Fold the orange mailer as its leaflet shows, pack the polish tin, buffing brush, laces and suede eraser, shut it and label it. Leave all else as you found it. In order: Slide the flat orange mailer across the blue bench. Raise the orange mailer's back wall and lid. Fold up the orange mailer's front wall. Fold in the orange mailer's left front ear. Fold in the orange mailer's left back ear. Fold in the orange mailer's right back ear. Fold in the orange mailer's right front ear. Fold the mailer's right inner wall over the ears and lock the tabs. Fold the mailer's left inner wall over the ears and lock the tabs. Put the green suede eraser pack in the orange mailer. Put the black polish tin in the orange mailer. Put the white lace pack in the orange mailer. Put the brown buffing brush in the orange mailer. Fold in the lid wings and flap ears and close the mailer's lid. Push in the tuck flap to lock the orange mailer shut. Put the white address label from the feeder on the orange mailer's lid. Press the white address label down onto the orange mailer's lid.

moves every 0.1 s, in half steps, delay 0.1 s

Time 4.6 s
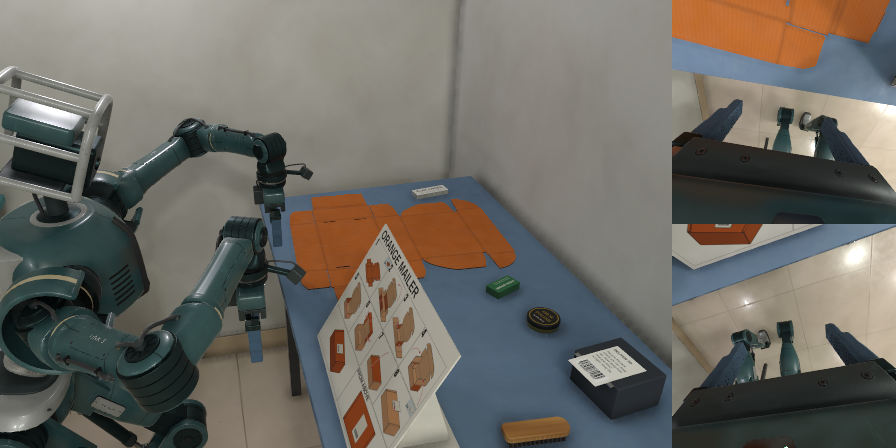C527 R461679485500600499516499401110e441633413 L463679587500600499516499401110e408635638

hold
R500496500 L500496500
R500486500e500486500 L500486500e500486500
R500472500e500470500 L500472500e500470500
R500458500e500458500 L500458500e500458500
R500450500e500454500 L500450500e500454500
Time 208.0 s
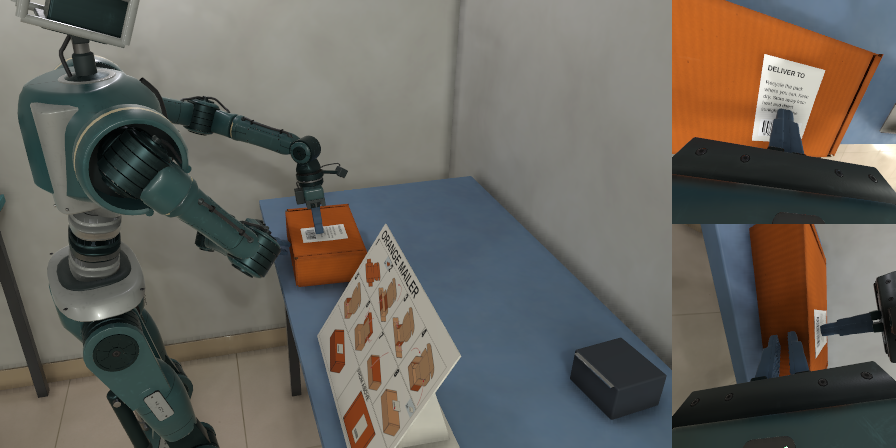C527 R465700607579542544537409520013e459653521 L485692610513598484515482403000e410624649

L466492496501500506540
R504498501500500500537 L484468501499500504540
R492488497498500503500 L499448512498500503540
R479476495495500507500 L503446521499500502533
R480468491e513492499 L499454543
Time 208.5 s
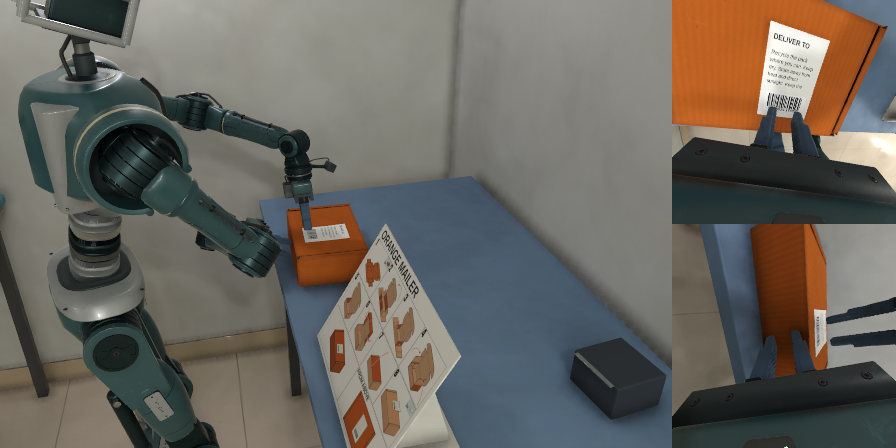C527 R464699607579544544538410521031e459653521 L480685611511598484515482403031e407621653

R484460484498500503500 L497462568
R493446471 L497464593e472470530
R500430461 L495460606e470464530
R504418452500500500500 L495458610
R503416449 L495462606
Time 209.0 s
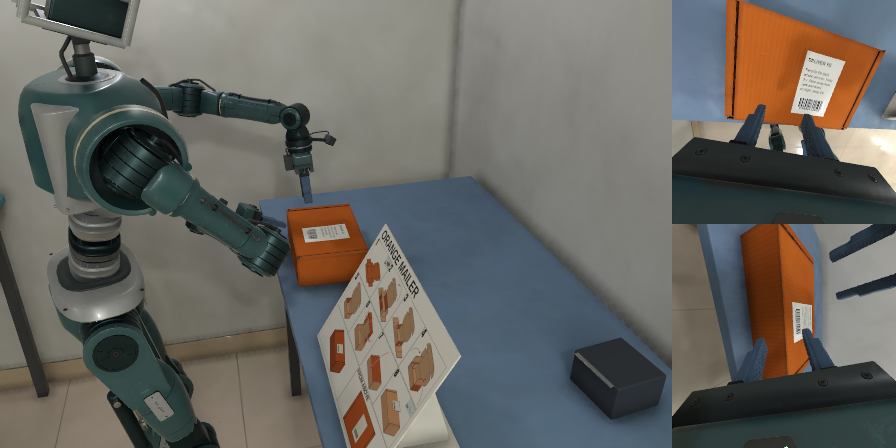C527 R462684599577546543540411523050e467649516 L480673633511598484515482403051e400613660

R504432459 L497470585
R503452471 L499478562
R503476485 L499488533
R501492496 L499496512500500500500
hold
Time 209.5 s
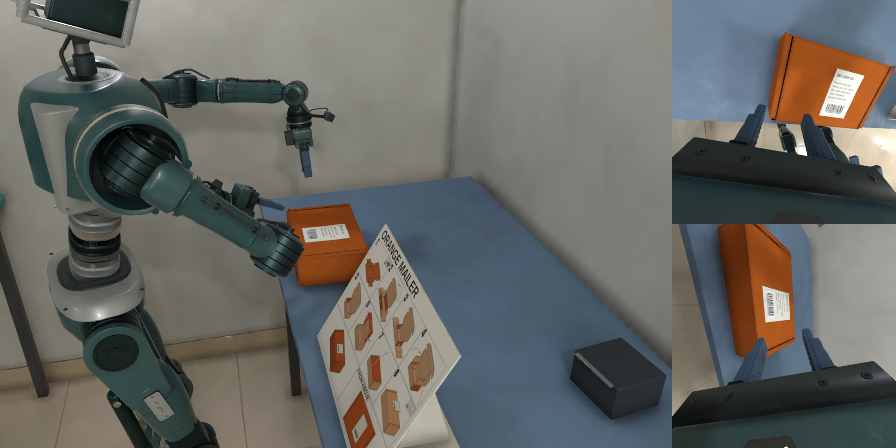C527 R462671591577547543541412523050e471647512 L479667649511598484515482403051e398610662

hold
L512510482500500500460
L530518460500500500460
L547530435500500500460
L561538418500500500461
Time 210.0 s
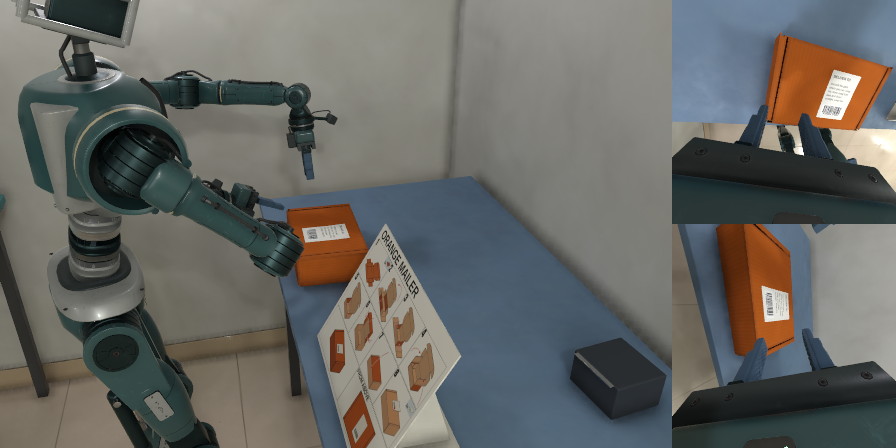C527 R462671591578546543540411523050e471647512 L482669646511598483515482403039e401611660

L565542412
L567540410e570514437
L563538415e565510433
L556534422
L537530446
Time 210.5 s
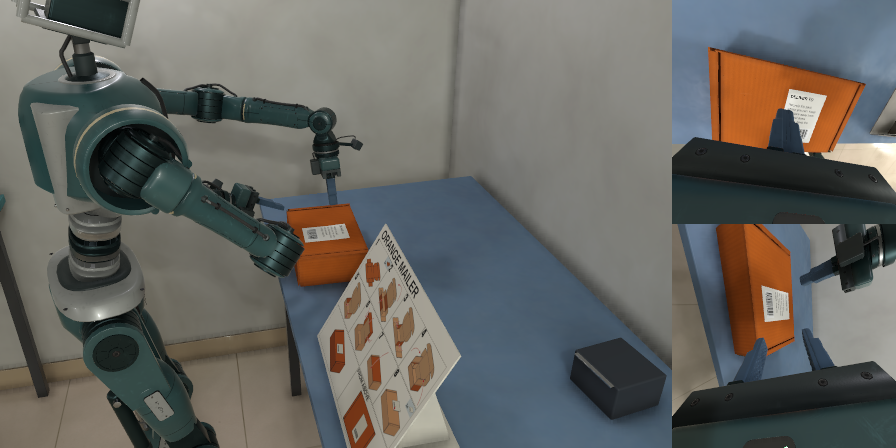C527 R462671591578546543540411523050e471647512 L500681621511598483515482403000e422617640

L524528465
L511526484
L506528487
L503530492500498500500
L502528494
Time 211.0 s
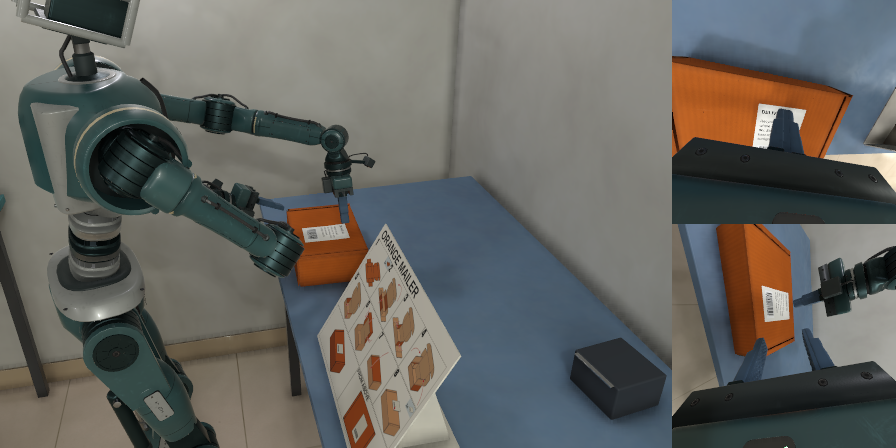C527 R462671591577546543541411523050e471647512 L505688613511598483515482403000e426620633

L501528496
L501526496
L501516498
L501510498500500500540
L500492500500500500540
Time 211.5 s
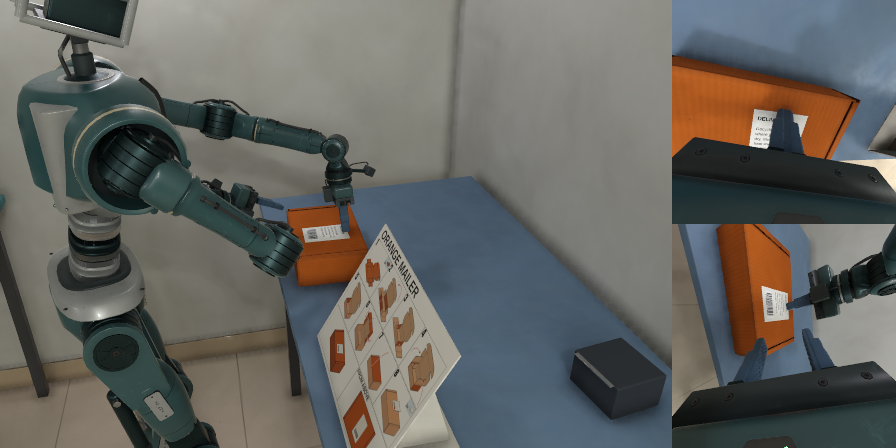C527 R462671591578546543540411523050e471647512 L505692612511598484516482403000e427622631

L498472506500500500540
L495452514500500500539
L490444518
L481450535e479472544
L470458555
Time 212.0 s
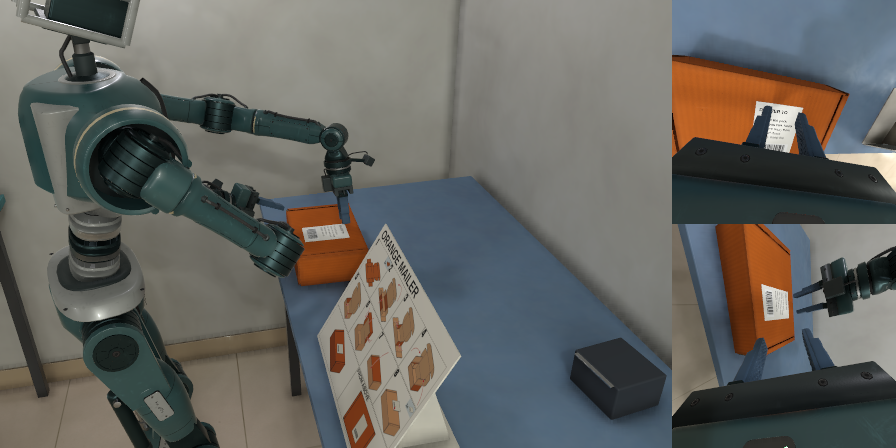C527 R462671591577546543540411523050e471647512 L503682615511598484516482403043e424617638

L459462574
L451460585
L449458591
L452460588
L460466572
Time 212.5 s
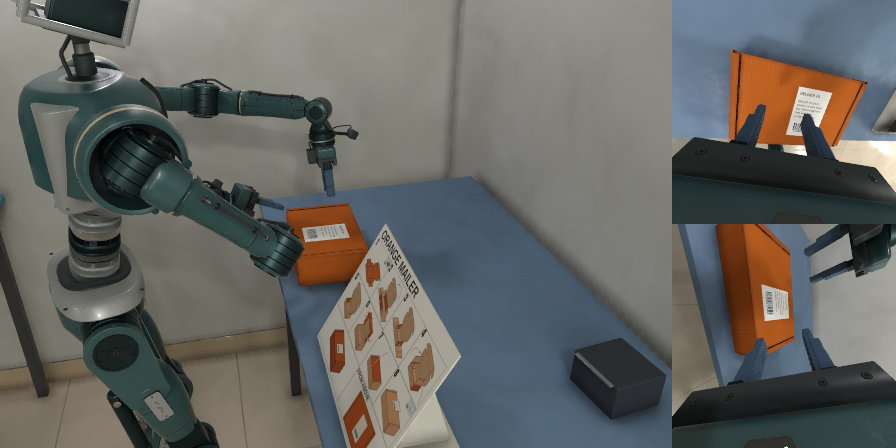C527 R462671591577546543540411523050e471647512 L492672636511598484516482403050e410612654

L472478548
L486488524
hold
hold
hold
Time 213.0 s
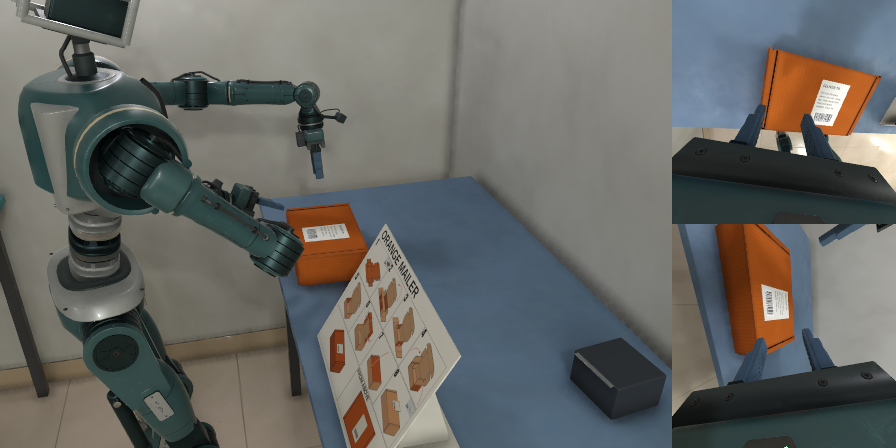C527 R462671591577546543540411523050e471647512 L487667645511598484516482403050e406611657

hold
hold
hold
hold
hold
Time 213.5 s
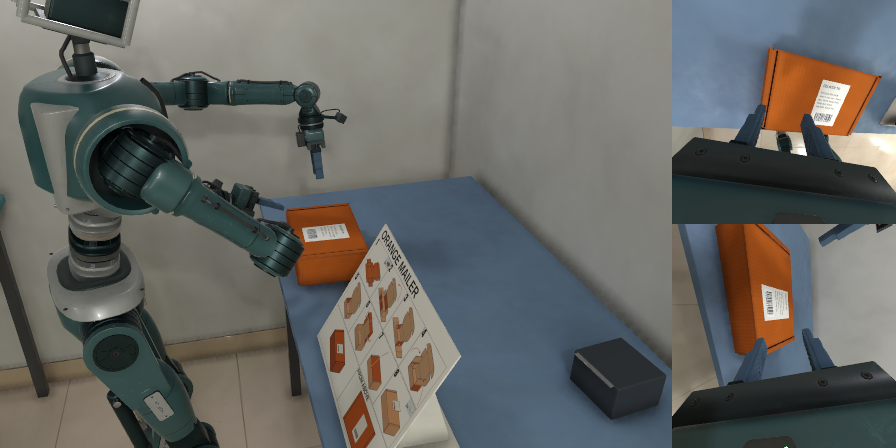C527 R462671591577546543541411523050e471647512 L487667645511598484516482403050e406611657

hold
hold
hold
hold
hold
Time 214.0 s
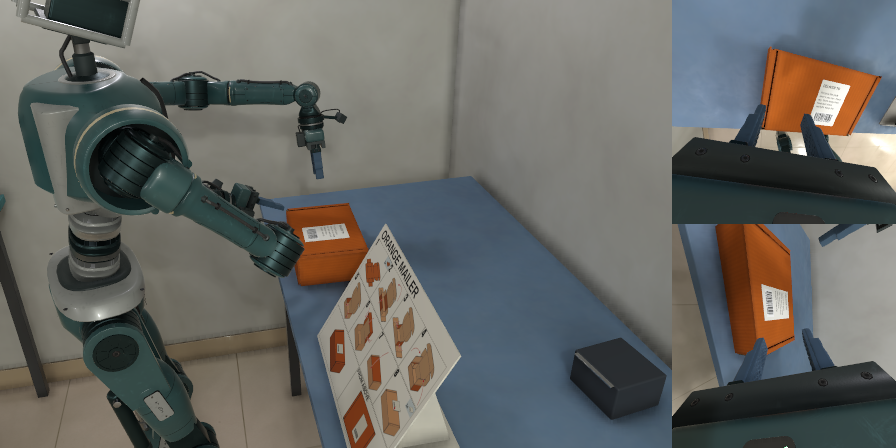C527 R462671591577546543541411523050e471647512 L487667645511598484516482403050e406611657

done
